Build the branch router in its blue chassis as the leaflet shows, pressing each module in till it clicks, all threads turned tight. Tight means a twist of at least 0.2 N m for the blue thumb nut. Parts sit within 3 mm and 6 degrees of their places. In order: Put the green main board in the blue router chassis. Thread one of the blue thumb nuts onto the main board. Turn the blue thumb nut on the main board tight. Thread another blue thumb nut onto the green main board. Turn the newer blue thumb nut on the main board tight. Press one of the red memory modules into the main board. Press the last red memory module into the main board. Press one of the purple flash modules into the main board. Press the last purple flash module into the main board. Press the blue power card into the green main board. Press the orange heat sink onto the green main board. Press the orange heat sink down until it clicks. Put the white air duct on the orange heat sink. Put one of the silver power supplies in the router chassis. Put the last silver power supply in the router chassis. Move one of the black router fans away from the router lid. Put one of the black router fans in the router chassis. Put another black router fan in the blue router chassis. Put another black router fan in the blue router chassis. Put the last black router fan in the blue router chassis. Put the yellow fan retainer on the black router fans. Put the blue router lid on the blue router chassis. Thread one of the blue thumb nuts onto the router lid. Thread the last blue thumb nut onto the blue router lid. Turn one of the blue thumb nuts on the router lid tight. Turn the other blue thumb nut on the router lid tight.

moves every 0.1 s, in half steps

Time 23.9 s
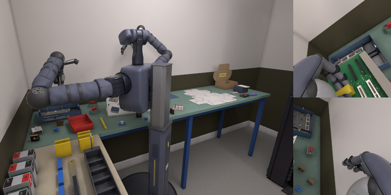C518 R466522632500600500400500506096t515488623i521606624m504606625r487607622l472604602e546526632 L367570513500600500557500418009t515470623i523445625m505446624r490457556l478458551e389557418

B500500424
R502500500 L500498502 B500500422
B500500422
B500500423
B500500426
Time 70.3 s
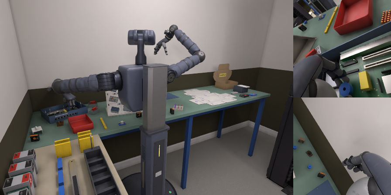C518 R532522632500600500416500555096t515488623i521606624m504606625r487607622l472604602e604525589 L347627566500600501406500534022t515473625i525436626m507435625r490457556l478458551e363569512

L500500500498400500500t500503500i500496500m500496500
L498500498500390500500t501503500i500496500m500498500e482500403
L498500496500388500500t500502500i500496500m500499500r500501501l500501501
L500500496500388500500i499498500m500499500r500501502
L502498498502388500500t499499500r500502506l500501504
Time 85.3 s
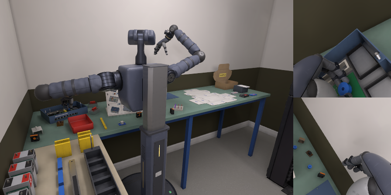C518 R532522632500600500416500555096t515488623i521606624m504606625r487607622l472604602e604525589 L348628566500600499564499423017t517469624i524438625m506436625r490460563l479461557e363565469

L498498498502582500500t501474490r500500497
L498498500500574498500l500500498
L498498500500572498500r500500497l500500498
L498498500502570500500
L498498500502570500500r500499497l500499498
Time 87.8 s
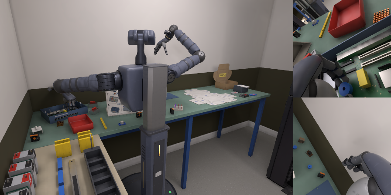C518 R532522632500600500416500555096t515488623i521606624m504606625r487607622l472604602e604525589 L347628566500600500411500546022t517472624i524436625m506435625r490457556l478458551e364568515

L502500500500422500500t500503500i500496500m500496500e487504447
L500500498500400500500m500498500
L498498498500390500500i500498500
L498498498500388500500t500501500i500499500r500501502l500501501e489496387
L500498498500386500500r500502502l500501502
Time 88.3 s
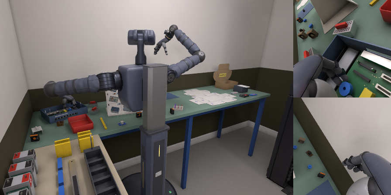C518 R532522632500600500416500555096t515488623i521606624m504606625r487607622l472604602e604525589 L347628566499600499410499456027t517475624i524432625m506432625r490457557l478458551e360569494

L502500498502386500500t499500500i500499500m500499500r500501504l500501503
L502498498502392500500r500501503
L500498498502396500500l501502505e510470414
L500500500502408500500t499500500r500503504l501501503
L502500500502420500500r500502504l500500503
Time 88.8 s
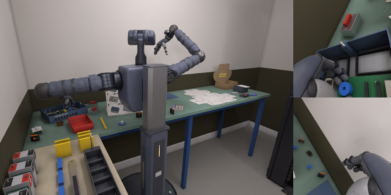C518 R532522632500600500416500555096t515488623i521606624m504606625r487607622l472604602e604525589 L347628565500600499482499402028t516475624i524432625m506431625r490460562l478460556e362564470

L502500500502428500500l500500502
L500500500502430500500r500500502
L502500500500432498500r500500502
L500500500500432498500l501500501
L500500502500428500500r500499501
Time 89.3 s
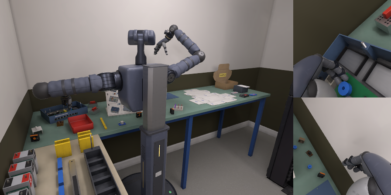C518 R532522632500600500416500555096t515488623i521606624m504606625r487607622l472604602e604525589 L347628565501600500544499410028t515475624i524431625m506431625r490461565l478460558e364562465

L500500502500420502500r500499501
L498498502500412502500l500501501
L498500502500402500500
L498500502500392500500
L500500500500388500500
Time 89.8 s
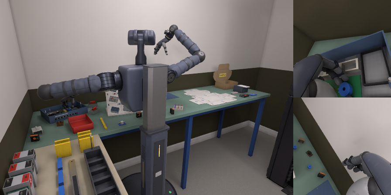C518 R532522632500600500416500555096t515488623i521606624m504606625r487607622l472604602e604525589 L347628566500600501597500476028t515475624i524431625m506431625r490460566l478461560e361567477

L500500500498390500500e497530600
L502502500498424500500
L502500500498468500500
L500500496498492500500
hold
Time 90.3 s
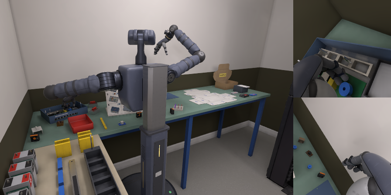C518 R532522632500600500416500555096t515488623i521606624m504606625r487607622l472604602e604525589 L347627565500600500598500521028t515475624i524431625m506431625r490460566l478461560e361572491

Lt500498500i500503500m500503500
L500502502498506500500t500495500i500505500m500505500
L500502500500516500500m500505500
L500500500500532500500t500496500i500505500m500505500
L500500498500546500500t500501500i500505500m500500499
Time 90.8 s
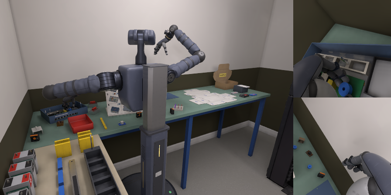C518 R532522632500600500416500555096t515488623i521606624m504606625r487607622l472604602e604525589 L347628566500600500600500504021t516472625i524437626m506436626r490460566l478461560e361571488

L500500498500572500500i500503500m500499500
L500500500500596498500t500490497i499504498m500505498r500500499l501500499
L502500498500606498500t501478494i498508497m499510497r500500497l501499498
L502500498502606500500t502470489i497513495m499514494l501500497
L500498498502596500500i497514495r500500497l501500497
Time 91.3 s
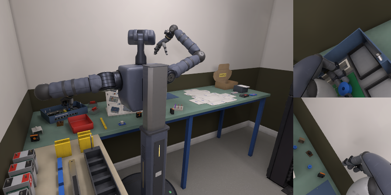C518 R532522632500600500416500555096t515488623i521606624m504606625r487607622l472604602e604525589 L347628565500600499567500426018t516470624i524437625m506437625r490460563l479461557e363565469

L500498500502582500500i498515494m500514494r500500497l500500497
L498498500500572498500i498516495r500500497
L498498500500570498500i498515495r500500497l500500498
L498498500502568500500r500500497l500499498e498494504
L500498500502568500500
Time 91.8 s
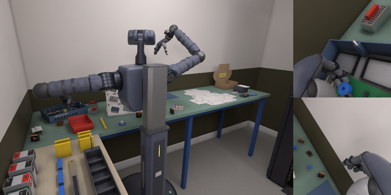C518 R532522632500600500416500555096t515488623i521606624m504606625r487607622l472604602e604525589 L347628565500600500508500400018t516470624i524437625m507437625r490460559l479460554e364562465

L500498500500570500500t501473489r500499498l500499498
L500498502500578500500
L500498502502584500500
L500498502502592500500r499499499l500499499
L500498502500604500500e490518590
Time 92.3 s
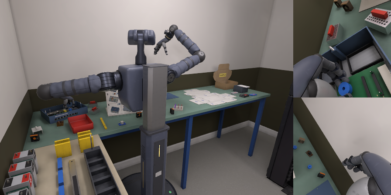C518 R532522632500600500416500555096t515488623i521606624m504606625r487607622l472604602e604525589 L347628565500600500437500423018t516470624i524437625m507437625r490459557l478459552e361567476

L500498502500612500500
L502498502500614500500r500499499
L502498502498614502500
L502498500498614502500e513496611
L502498500498614502500
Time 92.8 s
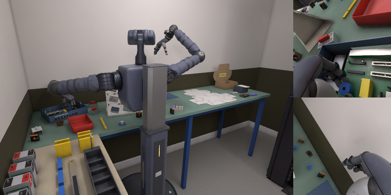C518 R532522632500600500416500555096t515488623i521606624m504606625r487607622l472604602e604525589 L347628566500600501401500515018t517470624i524437625m506438625r490458556l478459551e362569504

L502498500498614502500
L502498500498588502500
L502498500496544500500
hold
L500496500498502502500t498472489m499511495r500499499
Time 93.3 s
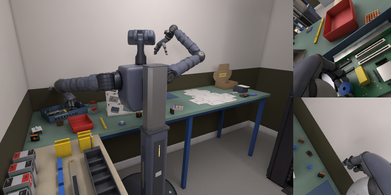C518 R532522632500600500416500555096t515488623i521606624m504606625r487607622l472604602e604525589 L347628566501600500421501561017t518470624i524437625m506438625r490458556l478459551e365569516

hold
L500498498500496502500t499486496i499508498m500506498
L502498500500488500500t501500500i500501500m501500500r500501500
L502498500500472500500t501502500i500499500m501499500e495494490
L500500500500452500500t500502500i500497500m500498500
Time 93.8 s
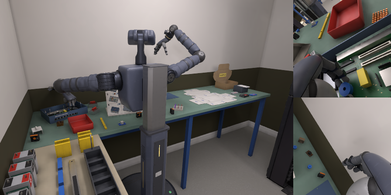C518 R532522632500600500416500555096t515488623i521606624m504606625r487607622l472604602e604525589 L347628566500600500413500549022t518473625i524436626m507436625r490458556l478459551e364568515

L500500500500430500500t500503500i500496500m500497500
L500500498500406500500i500496500m500497500
L500500498500392500500
L498500496500388500500t499501500m500497500r500502503l500500503e487498387
L500498498502412500500t498500500r500501506l500501503
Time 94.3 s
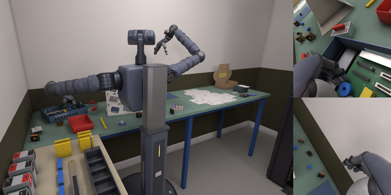C518 R532522632500600500416500555096t515488623i521606624m504606625r487607622l472604602e604525589 L347628565500600499407500463029t517476625i524431626m507432625r490459558l478459553e361570496

L500498498502456500500r500501505l501503504
Lr500500503l501502504
Lt499499500r500500502l500500503
Lr500500502l500499503
Lr500500502l500500502
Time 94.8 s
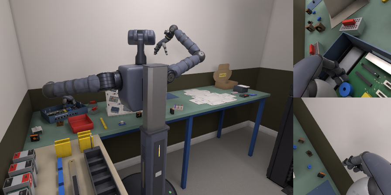C518 R532522632500600500416500555096t515488623i521606624m504606625r487607622l472604602e604525589 L347628566500600500412500453028t515475625i524431626m507431625r490460563l478460558e360569489

Lr500500502
Lr500500502
Lr500500502l501500501
hold
L500500498
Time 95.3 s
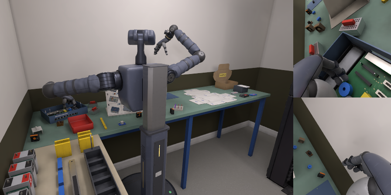C518 R532522632500600500416500555096t515488623i521606624m504606625r487607622l472604602e604525589 L347628565500600500412500453028t515475625i524431626m507431625r490460566l479461559e360569489

hold
Lt500495500i500506500m500505500
Lt500494500i500507500
Li500507500m500505500
Lt500500499i500507500
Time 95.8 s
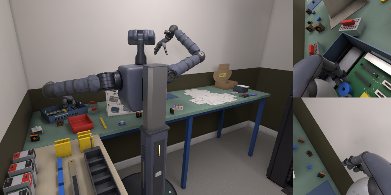C518 R532522632500600500416500555096t515488623i521606624m504606625r487607622l472604602e604525589 L347628565500600500412500453020t515472625i524437626m507435626r490460566l479461560e360569489

Lt500494499i499504499m500503499
Lt501483495i498508497m499508497r500500498l500500498
Lt502472490i497512494m499512494r500500497
Lt503470488i497514494m499513494l500500497
L500500502500508500500i498515495m499514494r500500497
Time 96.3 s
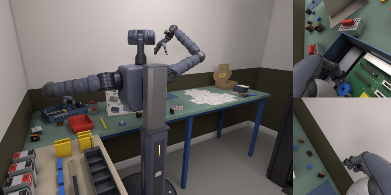C518 R532522632500600500416500555096t515488623i521606624m504606625r487607622l472604602e604525589 L347628565500600500411500454017t516469624i523439625m506437625r490460563l479461557e360569489

L500498502500542500500t502472489i498515495r500500497l501499498
L500498502500580500500l501499498
L502500502500600500500r500500497l501499498e510498599
L502500502500604500500l500500498
L502498500498606500500
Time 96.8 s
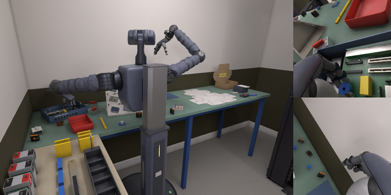C518 R532522632500600500416500555096t515488623i521606624m504606625r487607622l472604602e604525589 L347628565500600501404500528016t521470624i524438626m505439625r490460559l479460554e362569508

L500498500498598500500t496472489i497516494m501511495r500499497l500500498
L500500500498562500500
L500498498500524502500t491472489m501509496l500499498
L498498498500506502500
Lt489472489r499499499
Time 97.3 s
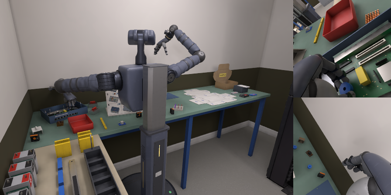C518 R532522632500600500416500555096t515488623i521606624m504606625r487607622l472604602e604525589 L347628566500600500421500561016t523469624i523437626m506439625r491459557l479459551e364569516

hold
L500500498500500500500t495480493i499513496m500507497
L500500498500492500500t497493498i500505499m500503499r501500500
L500498498500482500500t500501500i500499500m500499500e497494492
L500498498500462500500t500502500i499498500m500498500
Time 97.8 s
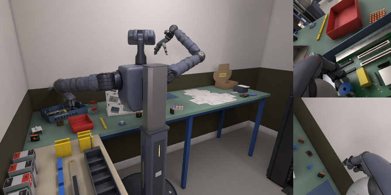C518 R532522632500600500416500555096t515488623i521606624m504606625r487607622l472604602e604525589 L347628566500600500415500553019t522472625i524436626m506438625r491458556l479459551e364568515

L498500498500442500500t501502500i499496500m500496500
L500500498500418500500t501503500i499495500m500496500
L500500500500400500500t497504500i500495500m500495500r499500503l500500503e483504421
L500500498500390500500t494502500i501498499r499501503l500501503
L500498498502394500500t494501500r499501507l500502506
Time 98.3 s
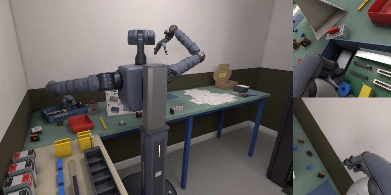C518 R532522632500600500416500555096t515488623i521606624m504606625r487607622l472604602e604525589 L347628565499600499404499472028t519475624i524431626m506432625r490459559l478459554e361570498

L500496500502432498500t495500500
Ll500501504
Lr500500502
Lr500500502l501500502
Lr500500502
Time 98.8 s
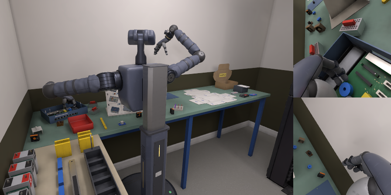C518 R532522632500600500416500555096t515488623i521606624m504606625r487607622l472604602e604525589 L347628566500600500412500453029t515475625i524431625m506431625r490460565l479461559e361569490

hold
Lt500495500i500504500m500505500
hold
Lt500495500i500504500m500505500
Lt499500500i500505500m501505500
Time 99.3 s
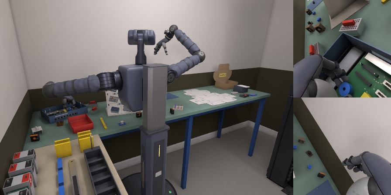C518 R532522632500600500416500555096t515488623i521606624m504606625r487607622l472604602e604525589 L347628565500600500412500453021t516472625i524436625m506436626r490460566l479461560e361569490

Lm501500500
Li500505500
Lt500492498i499502499m500504498
Lt501482495i498506498m499510497r500500498l500500498
Lt502477493i498508497m499511496r500500497
Ll501500497
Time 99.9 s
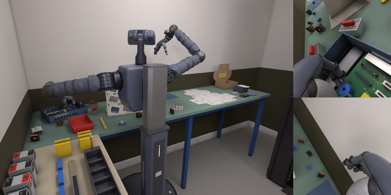C518 R532522632500600500416500555096t515488623i521606624m504606625r487607622l472604602e604525589 L347628565500600500412500453018t516470624i523438625m506437626r490460564l479461558e361570490

L500500500500522502500i499509497r500500497
L500500500500564502500m500511496r500500497l501499497e502498566
L500502500500592500500t500479493i499510497
L500502500498602500500t498476491i498512496m500511495r500500497l500500498
L502500496498604500500t494473490i498515495m500511495l500500498
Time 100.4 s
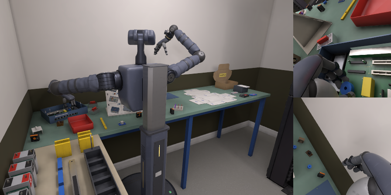C518 R532522632500600500416500555096t515488623i521606624m504606625r487607622l472604602e604525589 L347628566500600501402500519016t523470624i524436626m506441625r490460560l479460554e362570506

L500500494498606500500t493472489i498517494r500499497l500500498e517488571
L499500492498582500500t489473489m500507496l500499498
L497498492498542502500t486474490i497517494r500499498l500499498
hold
Lt483475490r500499499l500499499
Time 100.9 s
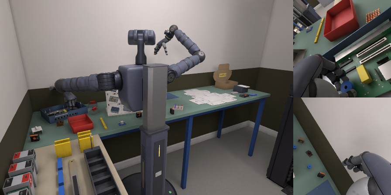C518 R532522632500600500416500555096t515488623i521606624m504606625r487607622l472604602e604525589 L348628567501600500421500562013t527468624i524436626m505443624r490459557l478459552e365568517

hold
Lt491487496i499509497m501503498
Lt501500500i500501500m500501500r500501500l500501500
Lt500502500i500499500m500499500
Lt500503500i500498500m500497500
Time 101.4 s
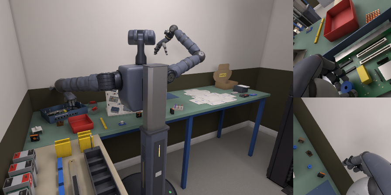C518 R532522632500600500416500555096t515488623i521606624m504606625r487607622l472604602e604525589 L348628566500600500421500562016t528470624i524434626m504443624r490459557l478459551e365568517

Lt499503500i500496500m500495500
L497500492t496506500i500494499m500489500r500501502l501500502
Lt492505501i500497500m501487501r500501503l501500503
Lt491503501m501488501r499499505l500501503
Lt492501500i500501500m502496501r500500506l500501505
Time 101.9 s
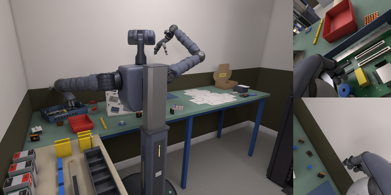C518 R532522632500600500416500555096t515488623i521606624m504606625r487607622l472604602e604525589 L347628565500600500421500562031t519476625i524429626m505429625r490459560l478460554e364568516

R502500502 Lm501501501
L502500502t497500500r500500504l501500504
Lr500500502
L500484500r500500502
L500458500e494468496
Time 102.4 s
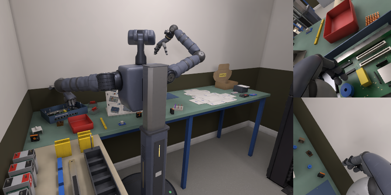C518 R532522632500600500416500555096t515488623i521606624m504606625r487607622l472604602e604525589 L347625565500600500421500562030t516476625i524430625m506431626r490460566l479461559e364567516

L500442500e492450493
R500500500 L500442498e495450492
L500460498e496466498
hold
L498498500
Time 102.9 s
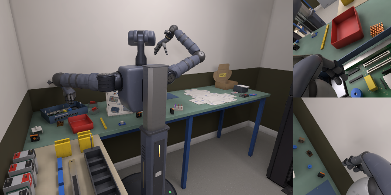C518 R532522632500600500416500555096t515488623i521606624m504606625r487607622l472604602e604525589 L347615565500600500421500562030t516476625i524430625m506431626r490460566l479461559e363558515

hold
hold
hold
hold
L502500502
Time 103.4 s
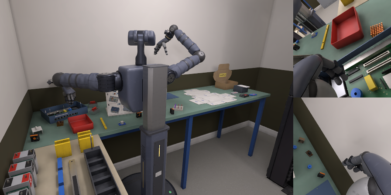C518 R532522632500600500416500555096t515488623i521606624m504606625r487607622l472604602e604525589 L347615565500600500421500562030t516476625i524430625m506431626r490460566l479461559e363558515

hold
hold
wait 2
Ri501500500r500492501l500499501
Ri502500500m501500500r500462496l502480507
Rm502500500r502437471l505448498
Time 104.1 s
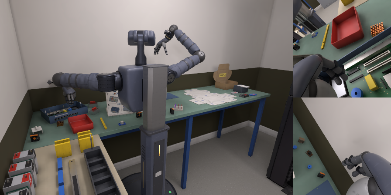C518 R532522632500600500416500555096t515488623i522605624m504606625r487582621l473593607e604525589 L347615566500600500421500562030t516476625i524430625m506431626r490460566l479461559e363558515

Ri502500500m502500500r502446450l507437471
Rr502472451l505458452
Rr501495472
Rl501500484
Rr500501497l501500498
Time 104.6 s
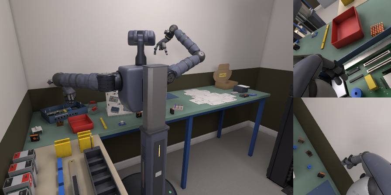C518 R532522632500600500416500555096t515488623i524605624m506606625r490540568l479539562e604525589 L347615566500600500421500562030t516476625i524430625m506431626r490460566l479461559e363558515

R494512502500498500500t500508501i500489501m500492500r500500498l500500497
R482534507500492500500t500512501i500485501m500488500
R467560514500486500500t500512501i500487500m500488500
R453586519500482500500t500512500i500489500m500488500
R444602522500480500500t500513500i500488500m500488500
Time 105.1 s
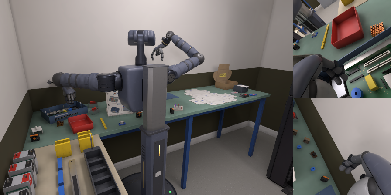C518 R524537635501600500411500545070t515503624i524587625m506590625r490540566l478539560e604530592 L347615566500600500421500562030t516476625i524430625m506431626r490460566l479461559e363558515

R442606522500478500500t500513500i500487500m500488500
R440606522500476502500t500512500i500488500m500488500
R440608522500476502500t500511500i500495500m500488500
R440608522500476502500t500503500i500496500m500495500
R440608522502476500500t500502500m500496500
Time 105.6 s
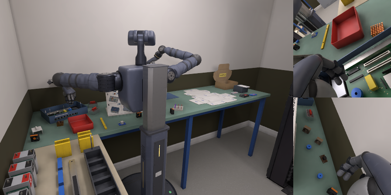C518 R508565641500600499403501525041t515518624i524574625m506575625r490540566l478539559e600533599 L347615566500600500421500562030t516476625i524430625m506431626r490460566l479461559e363558515

R440608524502478500500t500499500i500499500m500499500
R440608524500478502500t500508499i499496499m500495499r500500499l501500499
R440608524500476502500t500503500i500499500m500499500r500500501l501500500
R440608524502476502500t500507499i500496499m500496499r500501500l501500500
R442608524502478502500t500499500i500502500m500501500r500500501
